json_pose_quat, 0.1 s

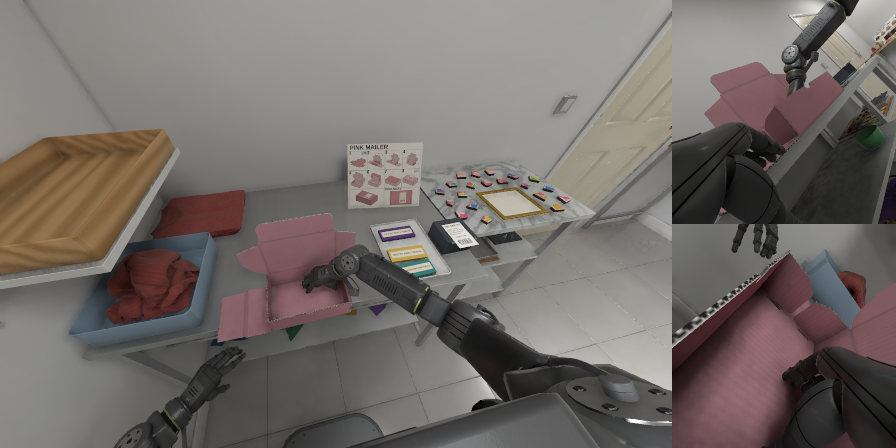R 500 -46 853, 15 0 -99, 14 99 2, 79, tips 12 -8 104, 17 84 106, 3 84 105, -11 86 102, -23 83 88. L 328 218 826, 45 -47 -76, -54 54 -65, 81, tips 13 9 104, 18 -86 105, 3 -87 105, -11 -88 102, -23 -84 88. Base. Camera 127 -17 1522, 69 -15 -70, -21 -98 0
{"right": {"position": [0.500, -0.046, 0.853], "rotation": [0.075, 0.069, 0.995, 0.004], "gripper": 0.079, "thumb": [0.012, -0.008, 0.104], "index": [0.017, 0.084, 0.106], "middle": [0.003, 0.084, 0.105], "ring": [-0.011, 0.086, 0.102], "little": [-0.023, 0.083, 0.088]}, "left": {"position": [0.328, 0.218, 0.826], "rotation": [0.126, -0.359, 0.867, -0.322], "gripper": 0.081, "thumb": [0.013, 0.009, 0.104], "index": [0.018, -0.086, 0.105], "middle": [0.003, -0.087, 0.105], "ring": [-0.011, -0.088, 0.102], "little": [-0.023, -0.084, 0.088]}, "base": [0.000, 0.000, 0.000]}

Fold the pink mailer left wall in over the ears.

{"right": {"position": [0.499, -0.047, 0.842], "rotation": [0.069, 0.068, 0.995, -0.006], "thumb": [0.015, -0.005, 0.105], "index": [0.019, 0.087, 0.104], "middle": [0.005, 0.088, 0.106], "little": [-0.024, 0.085, 0.087]}, "left": {"position": [0.319, 0.247, 0.765], "rotation": [0.180, -0.422, 0.816, -0.350], "gripper": 0.080, "thumb": [0.012, 0.010, 0.103], "index": [0.018, -0.089, 0.104], "middle": [0.003, -0.090, 0.105], "ring": [-0.011, -0.090, 0.102], "little": [-0.024, -0.088, 0.086]}}
